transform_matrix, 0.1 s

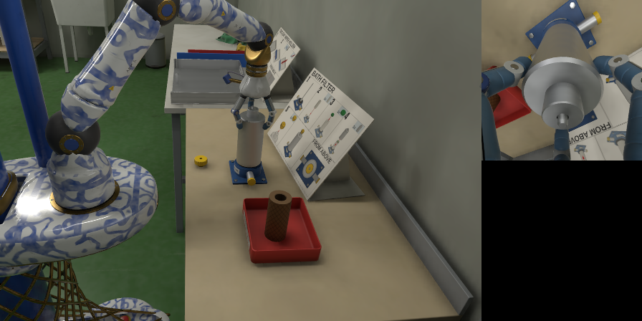R 515 201 188, 0 0 -100, 91 41 0, 71, tips 0 -43 146, 39 23 146, -36 21 146. Base. Camera 271 -787 691, 18 82 -54, 98 -18 6
matrix: -0.406 0.914 0.000 0.515 0.914 0.406 0.004 0.201 0.004 0.002 -1.000 0.188; gripper: 0.071; thumb: 0.000 -0.043 0.146; index: 0.039 0.023 0.146; middle: -0.036 0.021 0.146
base: 0.000 0.000 0.000

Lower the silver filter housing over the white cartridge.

matrix: -0.406 0.914 0.001 0.514 0.914 0.406 0.004 0.200 0.004 0.003 -1.000 0.180; gripper: 0.056; thumb: 0.000 -0.009 0.134; index: -0.001 -0.003 0.127; middle: 0.001 -0.002 0.127
